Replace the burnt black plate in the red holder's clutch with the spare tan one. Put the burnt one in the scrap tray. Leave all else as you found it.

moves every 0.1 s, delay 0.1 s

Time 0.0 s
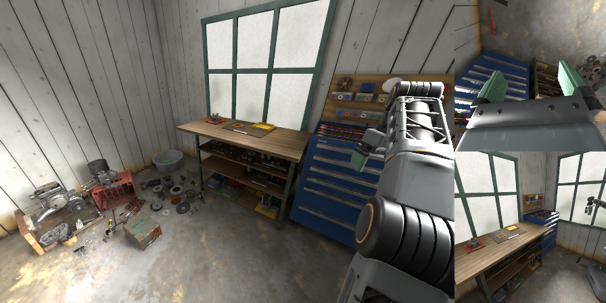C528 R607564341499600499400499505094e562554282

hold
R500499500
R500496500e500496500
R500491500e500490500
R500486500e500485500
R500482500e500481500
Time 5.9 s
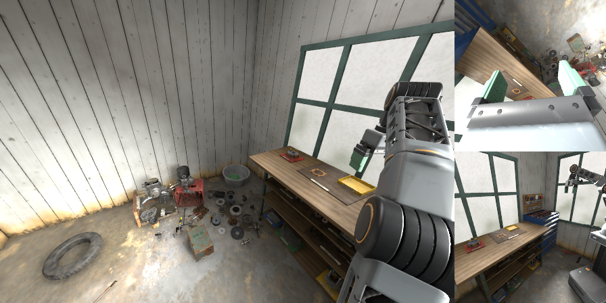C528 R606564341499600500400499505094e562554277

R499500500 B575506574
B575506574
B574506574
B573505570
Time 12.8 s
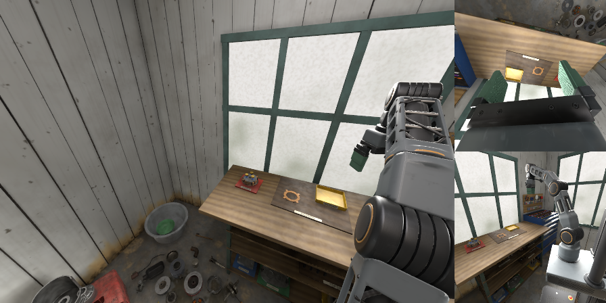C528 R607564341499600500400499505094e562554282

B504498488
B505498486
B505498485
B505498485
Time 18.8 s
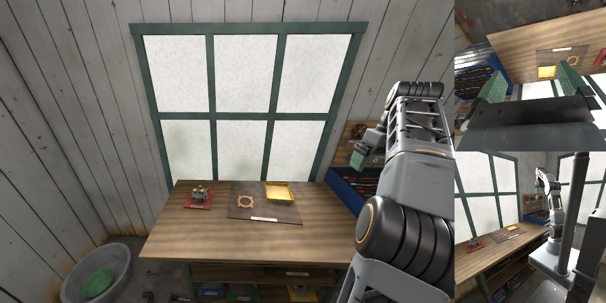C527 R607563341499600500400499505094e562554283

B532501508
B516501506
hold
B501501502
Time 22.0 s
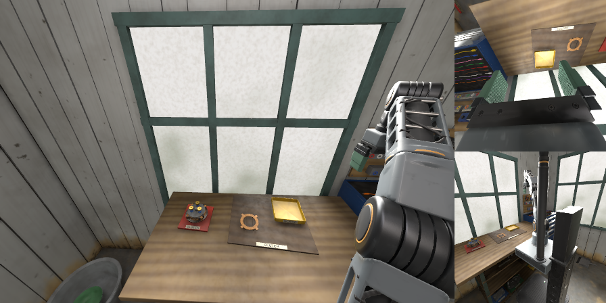C528 R607564341499600499400499505094e562554282

B501501500
hold
hold
B501501501
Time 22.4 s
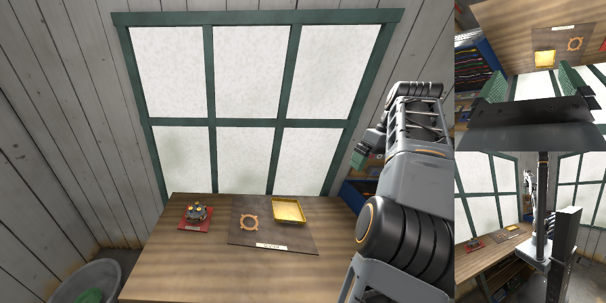C528 R607564341499600500400499505094e562554282

hold
B502501501
hold
B502501500
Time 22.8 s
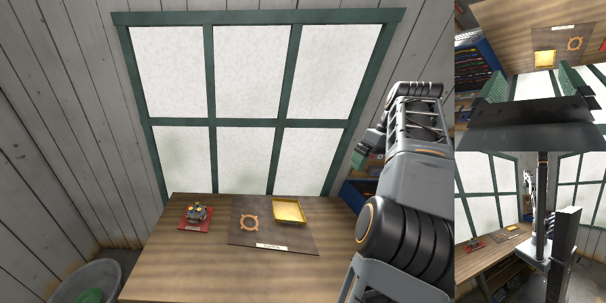C528 R607564341499600499400499505094e562554282

B502501499
B503501499
B503501499
B504501499
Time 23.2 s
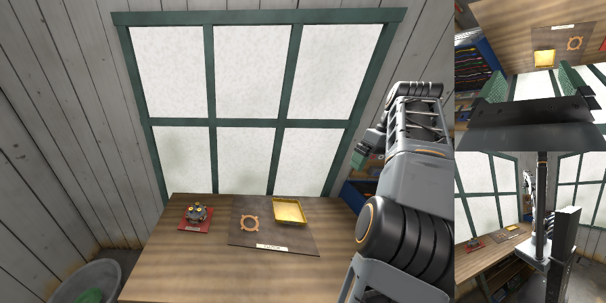C528 R607564341499600499400499505094e562554282

B504501499
B504501499
B504501499
B505501500
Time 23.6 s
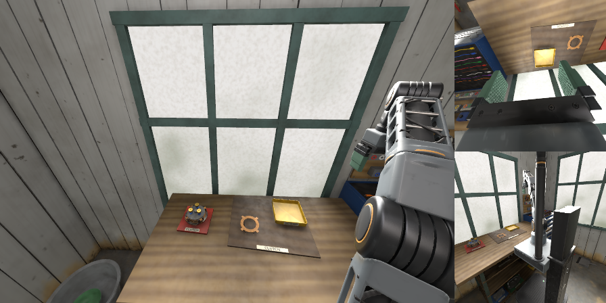C528 R607564341499600499400499505094e562554282

B505501500
B505501499
B505501499
B505501499
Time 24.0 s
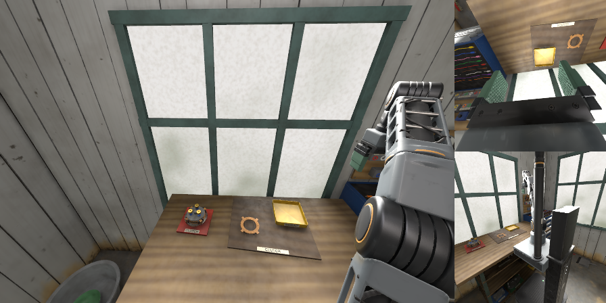C528 R607564341499600499400499505094e562554282

B505501500
B498500500
hold
hold
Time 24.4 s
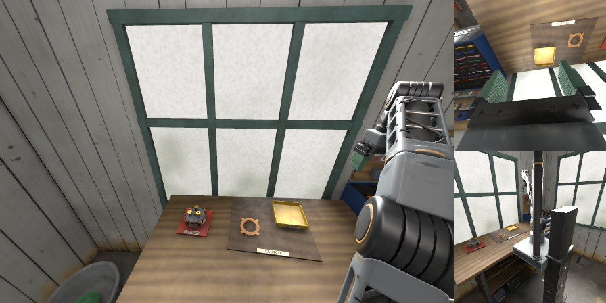C528 R607564341499600499400499505094e562554281

hold
hold
hold
hold
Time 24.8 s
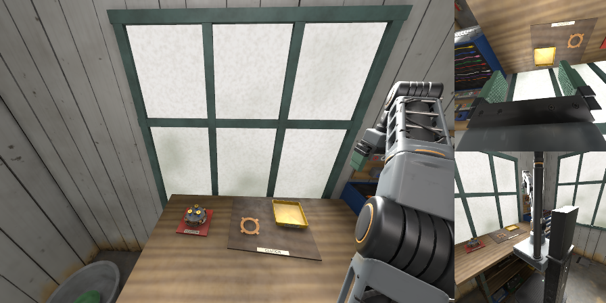C528 R607564341499600499400499505094e562554282

hold
hold
hold
hold
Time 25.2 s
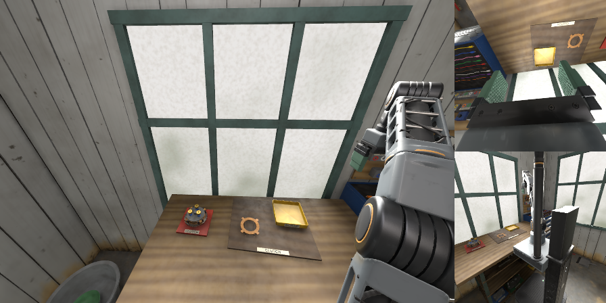C528 R607564341499600499400499505094e562554282

hold
hold
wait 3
B498500500
B495500500
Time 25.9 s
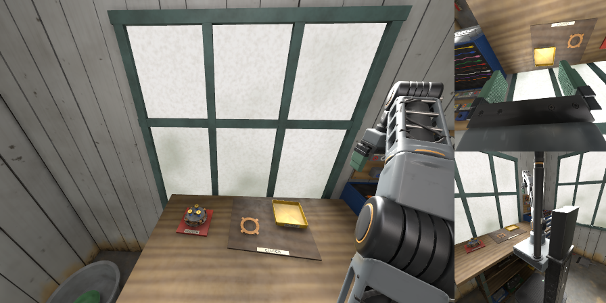C528 R607564341499600499400499505094e562554282

B494500501
B496500502
B502500497
B503500487
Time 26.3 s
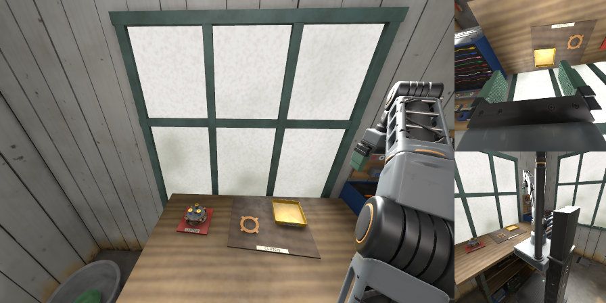C528 R607564341499600500400499505094e562554282

B502500478
B500500479
hold
hold
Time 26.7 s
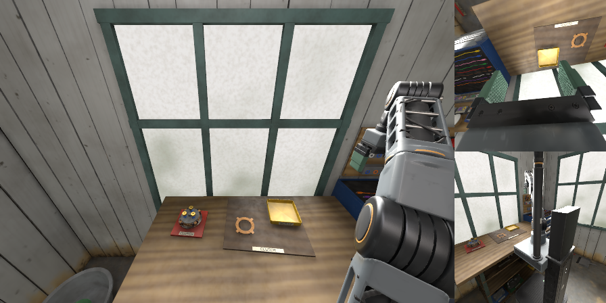C528 R607564341499600500400499505094e562554282

hold
hold
hold
hold
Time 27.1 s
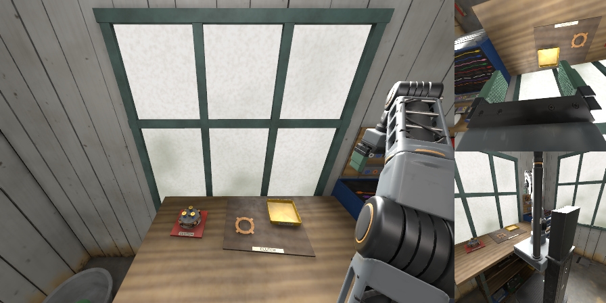C528 R607564341499600499400499505094e562554282

hold
B501500499
B502500499
B504500499
B505500499
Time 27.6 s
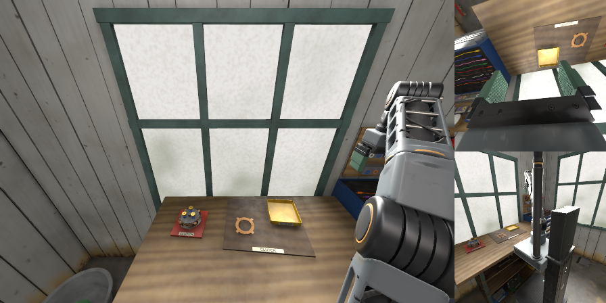C528 R607564341499600500400499505094e562554282

B499500500
hold
hold
hold
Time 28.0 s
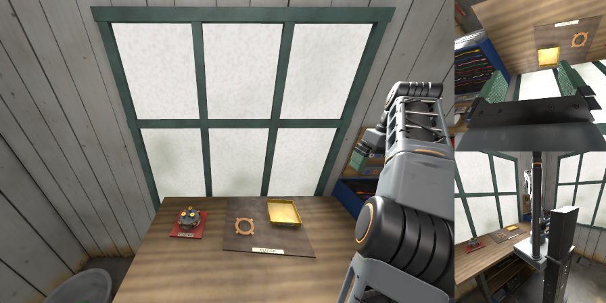C528 R607564341499600499400499505094e562554282

hold
hold
hold
hold
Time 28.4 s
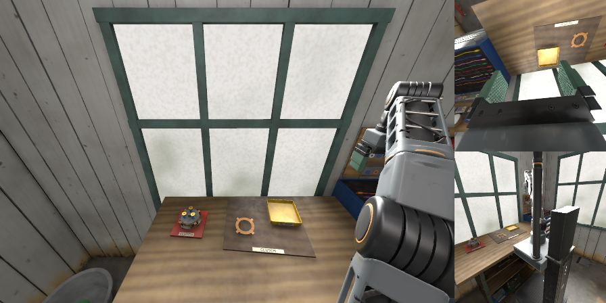C528 R607564341499600499400499505094e562554282

hold
hold
hold
hold
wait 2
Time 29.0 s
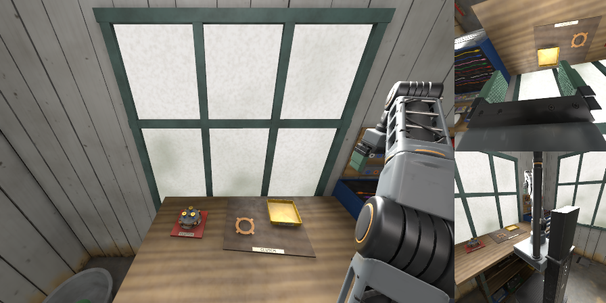C528 R607564341499600499400499505094e562554282

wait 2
B497500501
B495500501
B494500501
hold
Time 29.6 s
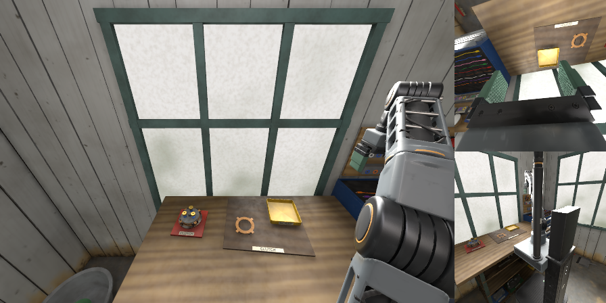C528 R607564341499600499400499505094e562554282

B501500497
B498500486
B490500469
B481501453
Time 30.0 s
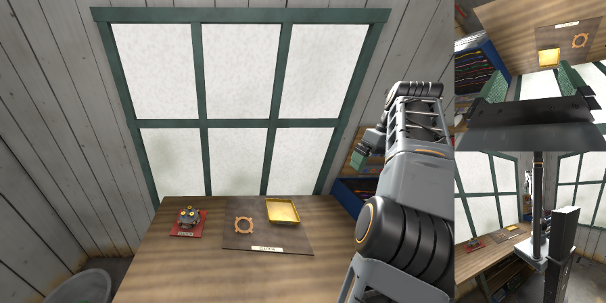C528 R607564341500600499400500505094e561554282

R502499496 B477501442
B473502435
B472502431
B471502430
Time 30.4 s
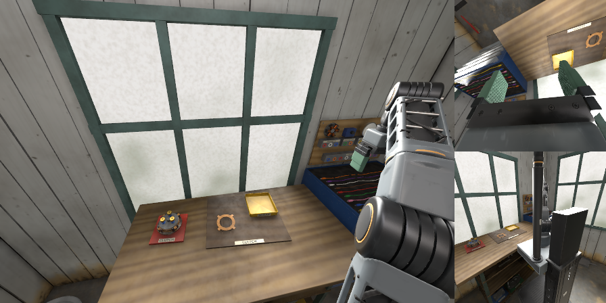C528 R607564341499600499400499505094e561554284

R500499499 B473502434
B476501441
B481501453
B486501466
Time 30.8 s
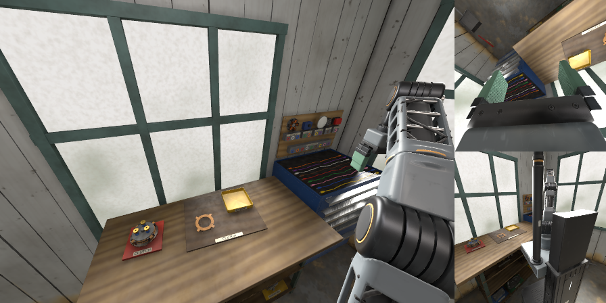C528 R607564341499600500400499505094e561554284

R499500501 B493500481
R498501502
hold
R499500501
